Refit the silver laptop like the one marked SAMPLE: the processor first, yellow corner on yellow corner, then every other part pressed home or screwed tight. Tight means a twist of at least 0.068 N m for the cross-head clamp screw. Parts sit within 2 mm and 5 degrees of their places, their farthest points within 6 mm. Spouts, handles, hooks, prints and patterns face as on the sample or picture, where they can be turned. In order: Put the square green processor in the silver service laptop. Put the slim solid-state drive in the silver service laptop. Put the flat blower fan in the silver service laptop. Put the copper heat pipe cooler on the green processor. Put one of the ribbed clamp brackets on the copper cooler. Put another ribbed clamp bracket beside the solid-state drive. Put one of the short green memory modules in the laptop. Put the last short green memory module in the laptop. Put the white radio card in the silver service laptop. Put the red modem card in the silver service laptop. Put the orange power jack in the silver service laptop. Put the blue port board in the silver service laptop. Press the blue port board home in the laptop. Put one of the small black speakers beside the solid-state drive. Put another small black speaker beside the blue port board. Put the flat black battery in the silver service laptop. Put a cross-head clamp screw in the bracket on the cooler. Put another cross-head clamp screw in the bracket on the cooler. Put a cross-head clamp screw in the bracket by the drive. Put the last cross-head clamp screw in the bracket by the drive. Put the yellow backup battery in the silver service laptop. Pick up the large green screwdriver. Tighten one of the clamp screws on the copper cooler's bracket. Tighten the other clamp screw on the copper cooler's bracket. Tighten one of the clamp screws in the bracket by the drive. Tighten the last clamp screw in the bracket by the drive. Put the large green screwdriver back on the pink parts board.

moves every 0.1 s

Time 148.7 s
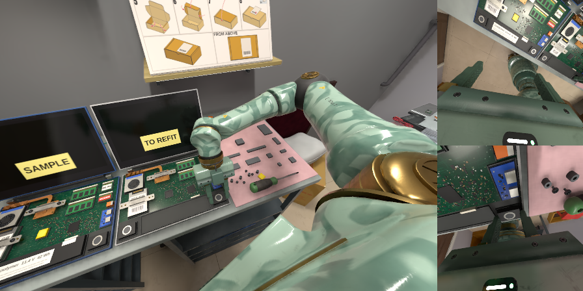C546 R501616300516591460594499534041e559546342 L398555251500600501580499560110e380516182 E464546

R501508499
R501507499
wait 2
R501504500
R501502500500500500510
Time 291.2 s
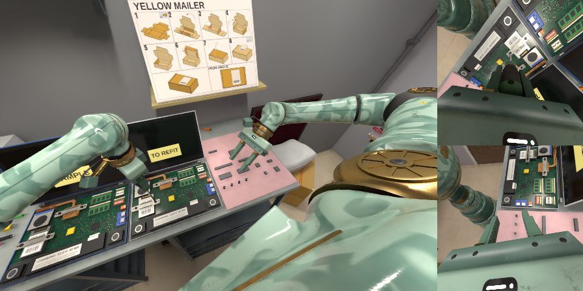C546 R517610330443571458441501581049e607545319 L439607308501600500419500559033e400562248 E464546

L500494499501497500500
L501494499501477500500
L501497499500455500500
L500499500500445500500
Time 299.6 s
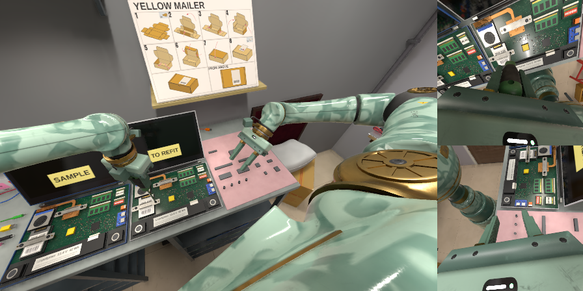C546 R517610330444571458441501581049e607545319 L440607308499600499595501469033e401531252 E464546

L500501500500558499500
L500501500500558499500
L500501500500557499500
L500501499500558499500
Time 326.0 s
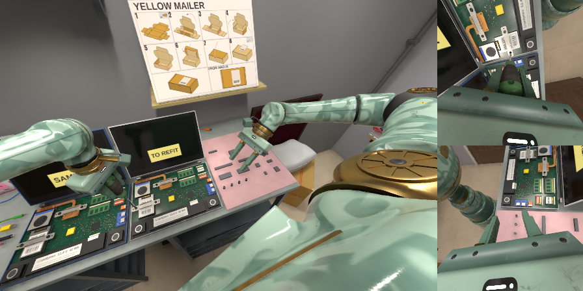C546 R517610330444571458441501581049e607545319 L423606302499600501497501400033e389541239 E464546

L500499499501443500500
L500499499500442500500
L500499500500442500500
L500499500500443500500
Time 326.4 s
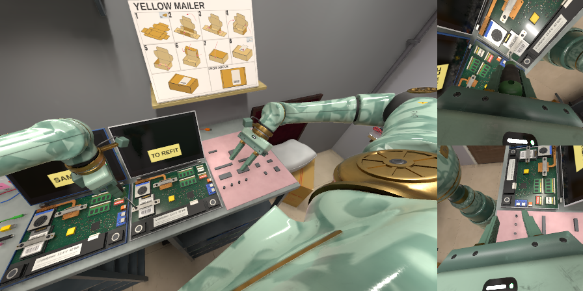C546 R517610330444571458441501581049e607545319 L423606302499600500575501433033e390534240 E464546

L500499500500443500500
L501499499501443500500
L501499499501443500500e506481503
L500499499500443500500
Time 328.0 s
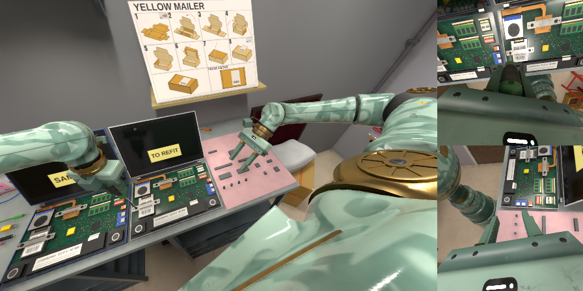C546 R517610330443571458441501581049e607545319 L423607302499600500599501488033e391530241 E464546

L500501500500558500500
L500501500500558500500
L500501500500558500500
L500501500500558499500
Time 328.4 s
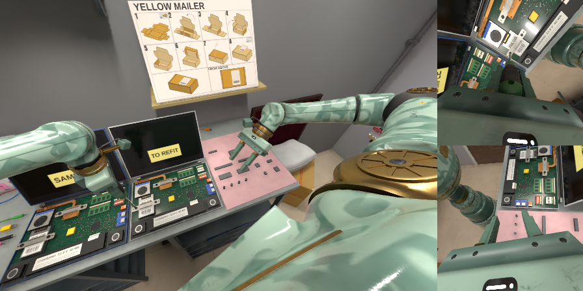C546 R517610330443571458441501581049e607545319 L423607302498600500555501417033e390537240 E464546

L500501500500558499500
L500501499500559499500
L500501499500559500500
L500501499500559500500
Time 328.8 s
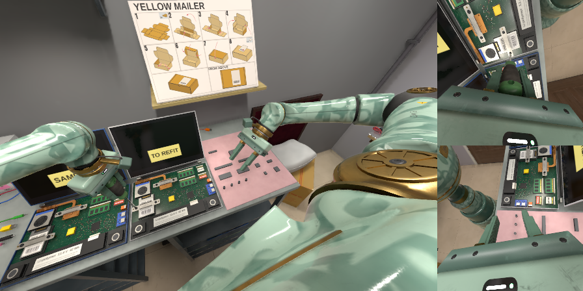C546 R517610330444571458441501581049e607545319 L423607302498600501471501404033e389544239 E464546

L500501500500558499500
L500501500500558499500
L500501499500558500500
L500501499500558500500
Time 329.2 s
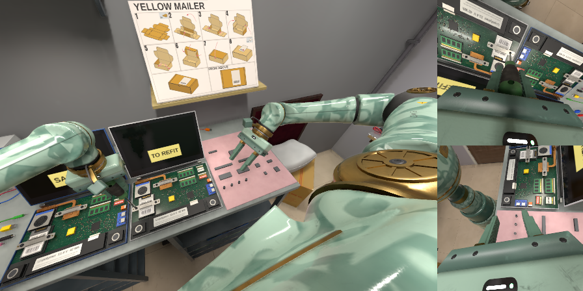C546 R517610330444571458441501581049e607545319 L423607302499600502408500460033e389550238 E464546

L500501499500558499500
L499501500499558499500
L500501500499554500500
L500501499500535500500
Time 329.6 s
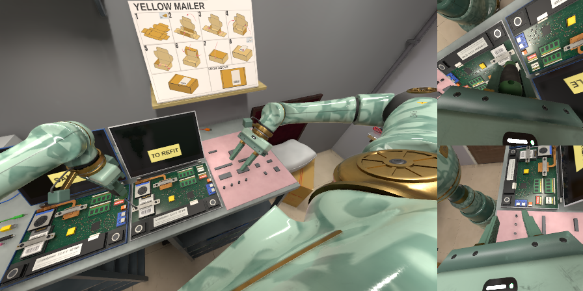C546 R517610330444571458441501581049e607545319 L423607302500600501409500542033e390556237 E464546

hold
hold
hold
L500497500500502500500
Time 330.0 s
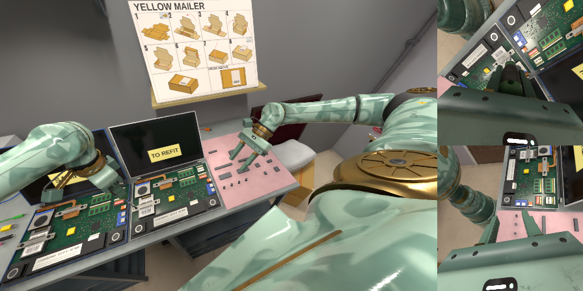C546 R517610330444571458441501581049e607545319 L423607302500600501414500551033e390557237 E464546

L500494500500498500500
L500494500500477500500
L500498499500455500500
L500499499500445500500
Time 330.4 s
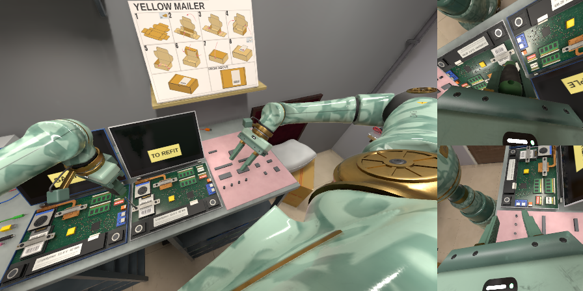C546 R517610330444571458441501581049e607545319 L423606302500600501402500520033e389554237 E464546

L500499500500443500500
L500499500501443500500
L500499499501444500500
L500499499500443500500
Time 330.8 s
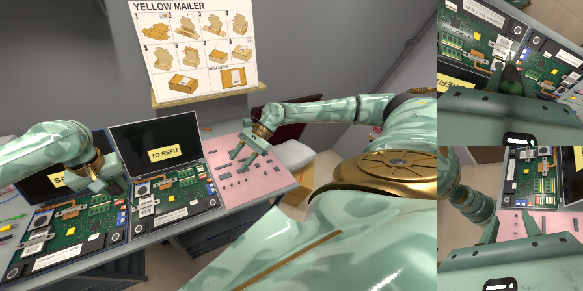C546 R517610330444571458441501581049e607545319 L423606302500600502422501438033e388547237 E464546

L500499500500443500500
L500499500500442500500e501481503
L500499500500442500500
L500499499500442500500
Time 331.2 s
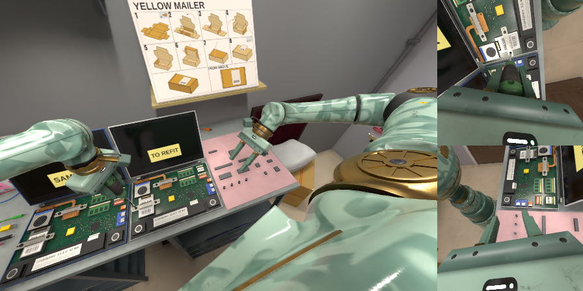C546 R517610330444571458441501581049e607545319 L423606302499600501497501400033e389540239 E464546

L500499499500442500500
L500499499500443500500
L500499500500443500500
L501499500501443500500
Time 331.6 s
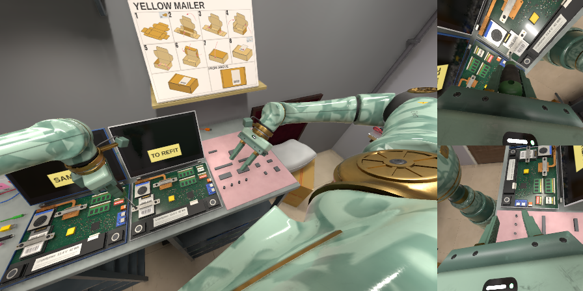C546 R517610330444571458441501581049e607545319 L423606302499600500574501433033e390533240 E464546

L501499499501442500500
L501499499500443500500
L500499500500443500500e507480504
L500499500500443500500
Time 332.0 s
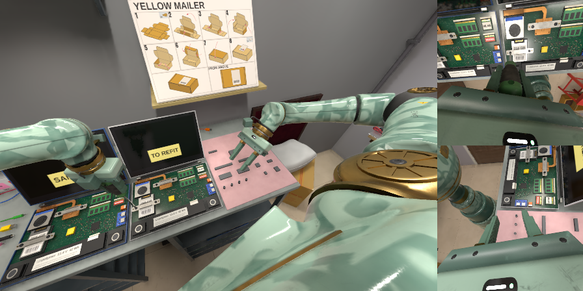C546 R517610330444571458441501581049e607545319 L423606302499600500599501514033e393525242 E464546

L500499499500443500500
L501499499501442500500
L500499499501447500500
L500503500500467500500
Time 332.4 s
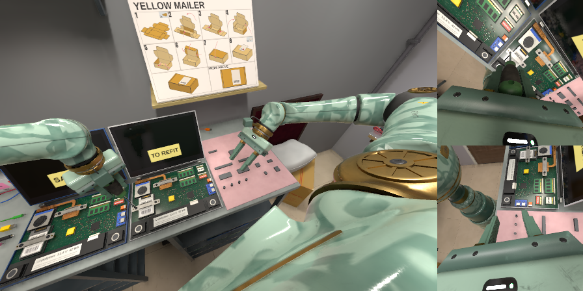C546 R517610330444571458441501581049e607545319 L423606302500600500555500584033e396518243 E464546

L501506500500492500500
L500505499500522500500
L500501499500546500500
L499501499500556499500
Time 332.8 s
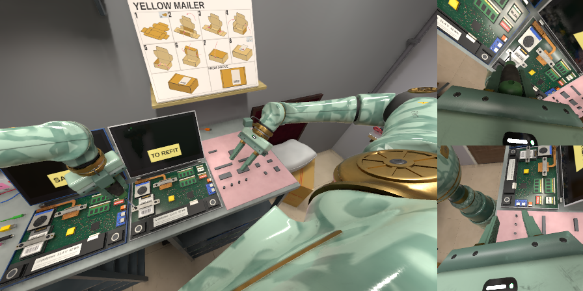C546 R517610330443571458441501581049e607545319 L423607302499600500573500568033e395521243 E464546

L499501500499558499500e492516496
L500501500500558500500
L501501500500559500500
L500501500500558500500
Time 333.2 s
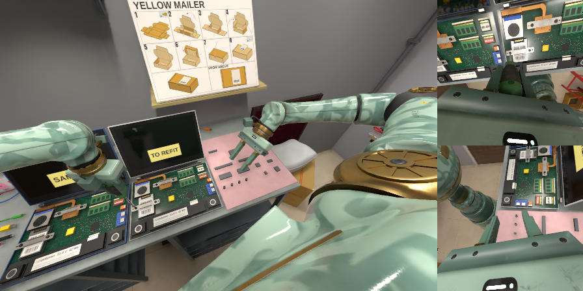C546 R517610330443571458441501581049e607545319 L423607302499600499599501488033e392528242 E464546

L500501500500558499500
L500501500500558499500
L500501500500557500500
L500501500500558500500
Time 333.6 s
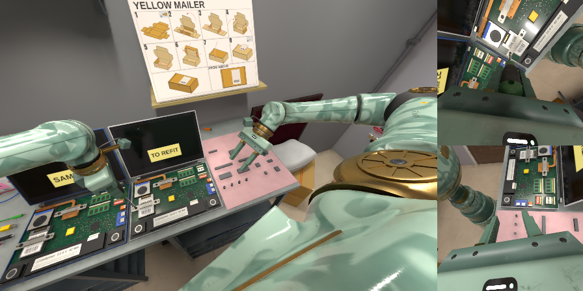C546 R517610330443571458441501581049e607545319 L423607302498600500555501416033e390535240 E464546

L500501500500558499500
L500501500500557499500e497514496
L500501499500557499500
L500501499500557499500
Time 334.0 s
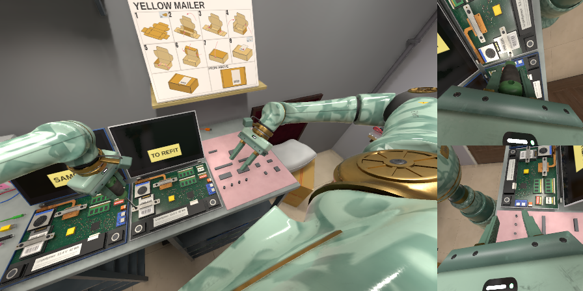C546 R517610330443571458441501581049e607545319 L423607302499600501471500404033e389542239 E464546

L500501500500558499500
L500501500500558500500
L501501499500558500500
L500501499500557499500
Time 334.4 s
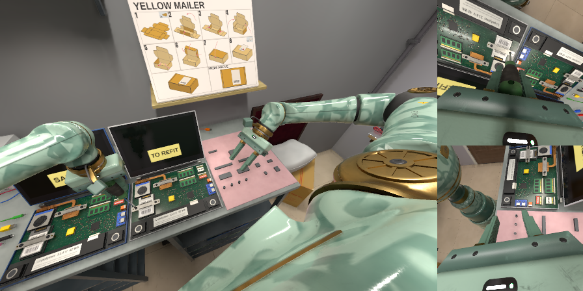C546 R517610330444571458441501581049e607545319 L423607302499600501408500461033e389549238 E464546

L500501499500557499500
L500501499500558499500
L500501499500553500500
L500501500500533500500
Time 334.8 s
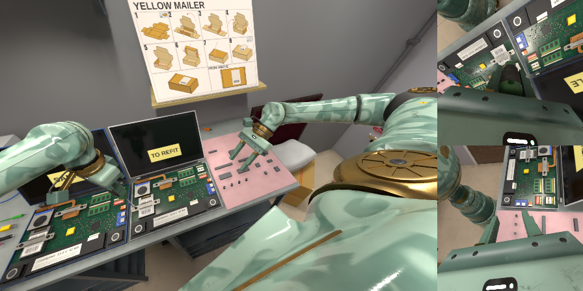C546 R517610330444571458441501581049e607545319 L423607302500600502409499542033e389555237 E464546

L500501500500512500500
hold
L500501500500500500500
hold
L500497500500501500500
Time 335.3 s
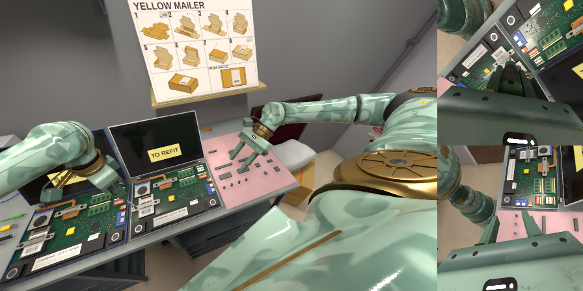C546 R517610330443571458441501581049e607545319 L423607302500600501415500552033e389556237 E464546

L500494499500497500500
L500494499500477500500
L500497500500455500500
L500499500500444500500
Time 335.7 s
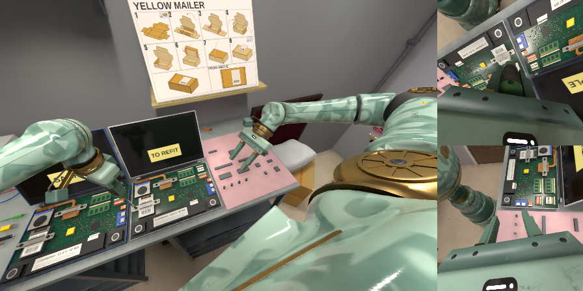C546 R517610330444571458441501581049e607545319 L423605302500600501402500521033e389552237 E464546

L500499500501442500500
L500499500501443500500
L500499499500443500500
L500499499500443500500
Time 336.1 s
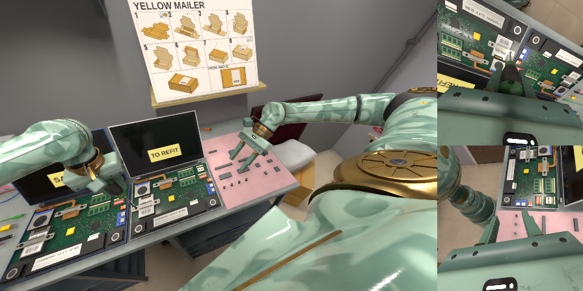C546 R517610330444571458441501581049e607545319 L423605302499600502421501439033e388546238 E464546

L500499500500442500500
L501499500500442500500
L501499499500443500500
L500499499501443500500e503481503
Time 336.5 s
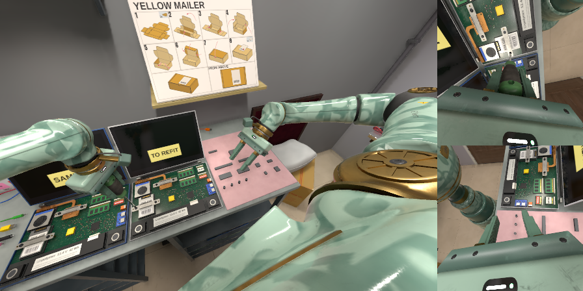C546 R517610330444571458441501581049e607545319 L423605302499600501497501400033e389539239 E464546

L500499500501443500500
L500499500500443500500
L500499499500442500500
L500499499500442500500
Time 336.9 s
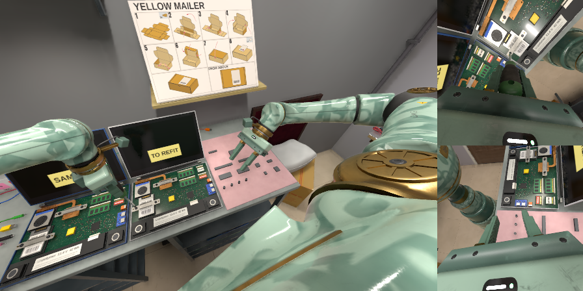C546 R517610330444571458441501581049e607545319 L423606302499600500575501434033e391532240 E464546

L501499499500443500500
L501499500500443500500
L500499500501443500500
L500499499501442500500e509480504
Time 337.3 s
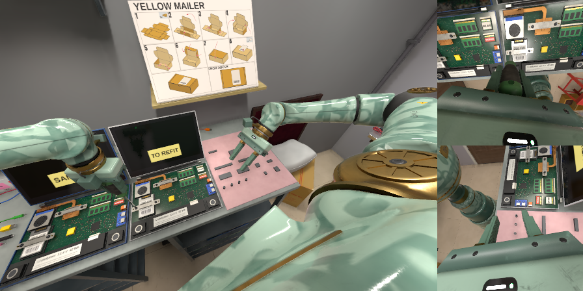C546 R517610330444571458441501581049e607545319 L423606302499600500599501515033e393525242 E464546

L501499499500443500500
L501499499500443500500
L500499500501447500500e503492500
L500503499500467500500
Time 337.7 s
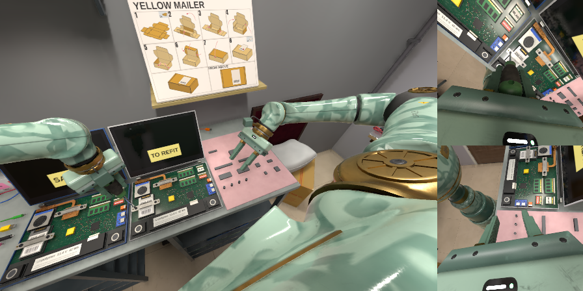C546 R517610330443571458441501581049e607545319 L423606302500600500554500584033e397518243 E464546

L500507499500493500500
L500505500500523500500
L500501499500546500500
L500501499500555499500
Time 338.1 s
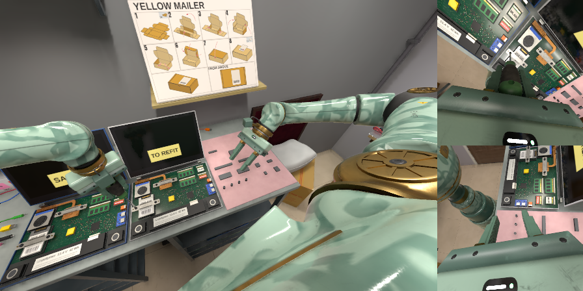C546 R517610330443571458441501581049e607545319 L423607302500600500574501568033e395522243 E464546

L500501500500558499500
L500501500500558500500
L500501500500558500500
L500501500500558499500
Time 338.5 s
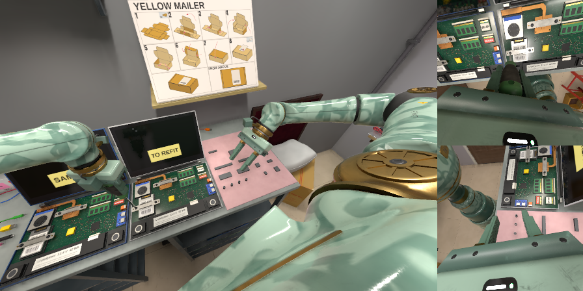C546 R517610330443571458441501581049e607545319 L423607302499600500599501488033e392530241 E464546

L500501500500558499500
L500501500500558499500
L500501500500559500500
L501501500500559500500
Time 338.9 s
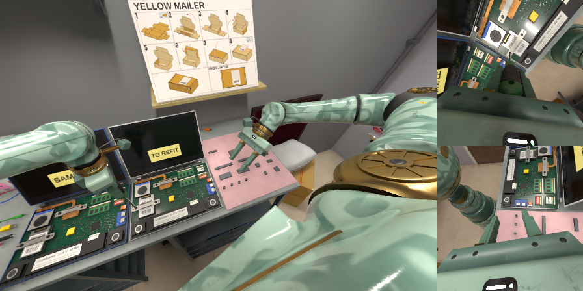C546 R517610330444571458441501581049e607545319 L423607302498600500555501416033e390537240 E464546

L500501500500558499500
L500501500500558499500
L500501500500556499500
L501501499500543499500
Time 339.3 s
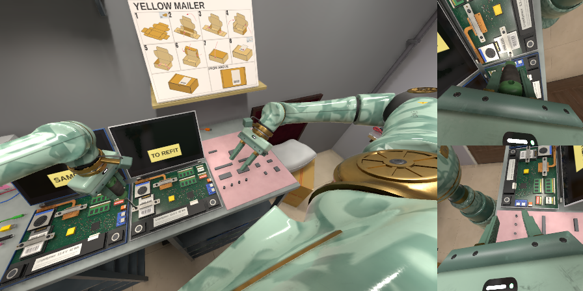C546 R517610330444571458441501581049e607545319 L423607302499600501474500404033e389544239 E464546

L500499500500482500500
hold
hold
hold
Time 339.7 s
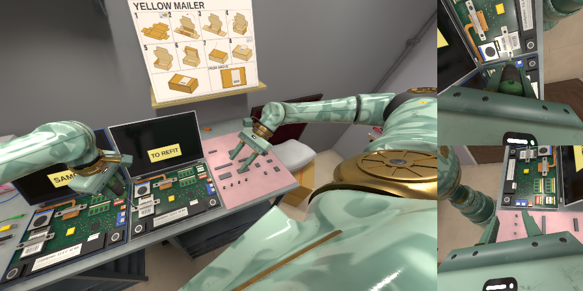C546 R517610330444571458441501581049e607545319 L423607302499600500489500401033e389543239 E464546

hold
L500500499501513500500
L500501499501525500500
L500501500500518500500
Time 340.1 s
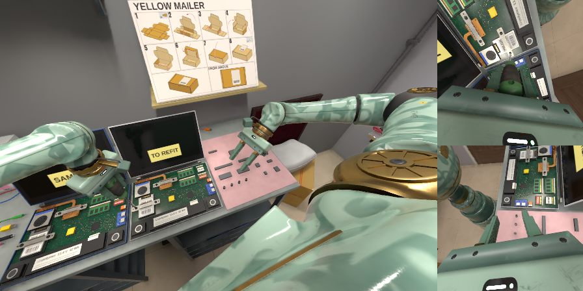C546 R517610330443571459441501581049e607545319 L423607302499600501468501405033e389544238 E464546

L500501500500506500500
hold
hold
L500501500501498500500
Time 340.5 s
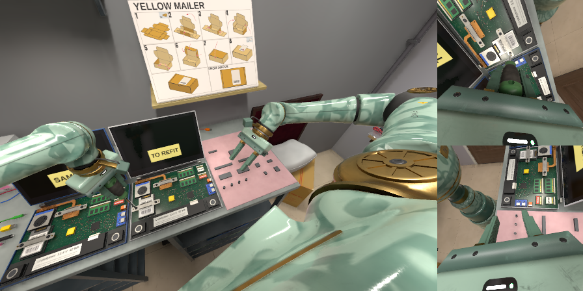C546 R517610330443571458441501581049e607545319 L423607302499600501467501406033e389544239 E464546

L500499500500496500500
L500491500500499499500
L504483500500501498500
L523485501498492491500
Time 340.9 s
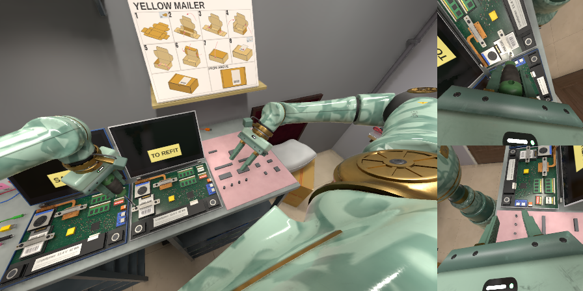C546 R517610330444571458441501581049e607545319 L425603302502600501470501405033e389542238 E464546

L545492503496480483500
L558499506497471477500
R499499499 L562504509500467473500
R491497495 L564506510503465471500
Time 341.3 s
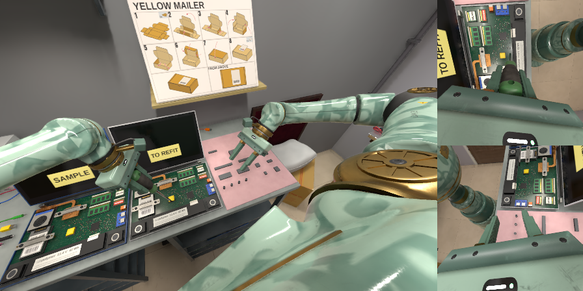C546 R516610329444571458441501581049e607545319 L450603306536593507514502401033e391547241 E464546

R481495491 L562506511507465471500
R469492487 L559505512510467474500
R460489484 L554503511510471478500
R456488482 L542501507507482486500
